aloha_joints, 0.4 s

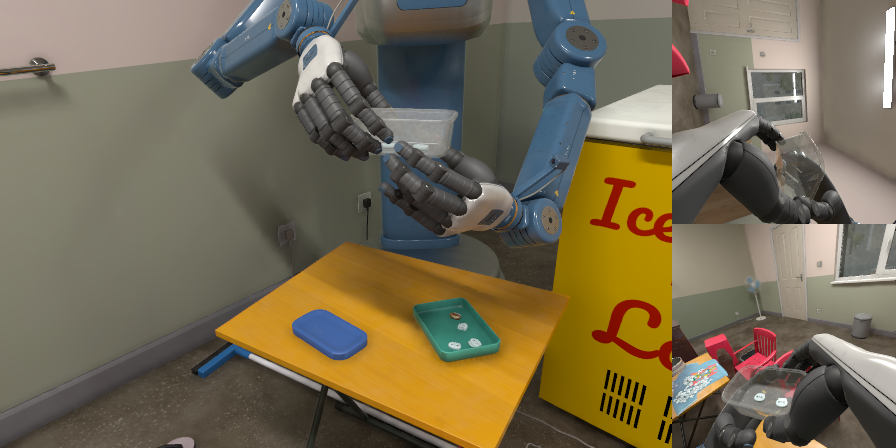R joints 33 39 -38 106 32 -53 77, 820 -144 937, 24 64 -73, 95 -30 5, 67, tips 22 16 177, 30 105 178, 6 104 178, -18 102 172, -39 101 155. L joints 49 5 -79 31 31 68 144, 828 -103 916, -22 -76 62, -96 28 0, 114, tips 22 1 177, 30 -134 178, 6 -134 178, -18 -74 170, -48 -101 160. Torso joints 399. Camera 1567 -163 1105, -92 -8 -39, -6 100 -6
[0.849, 0.085, -1.376, 0.539, 0.540, 1.193, 2.521, 0.84, 0.022, 0.001, 0.177, 0.030, -0.134, 0.178, 0.006, -0.134, 0.178, -0.018, -0.074, 0.170, -0.048, -0.101, 0.160, 0.583, 0.688, -0.666, 1.858, 0.567, -0.924, 1.348, 0.49, 0.022, 0.016, 0.177, 0.030, 0.105, 0.178, 0.006, 0.104, 0.178, -0.018, 0.102, 0.172, -0.039, 0.101, 0.155, 0.399]

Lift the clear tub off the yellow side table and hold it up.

[0.849, 0.085, -1.376, 0.539, 0.540, 1.193, 2.521, 0.84, 0.022, 0.001, 0.177, 0.030, -0.135, 0.178, 0.006, -0.134, 0.178, -0.018, -0.074, 0.170, -0.048, -0.101, 0.161, 0.579, 0.687, -0.666, 1.857, 0.563, -0.920, 1.348, 0.39, 0.023, 0.044, 0.173, 0.030, 0.089, 0.175, 0.006, 0.096, 0.175, -0.017, 0.099, 0.172, -0.039, 0.101, 0.155, 0.399]
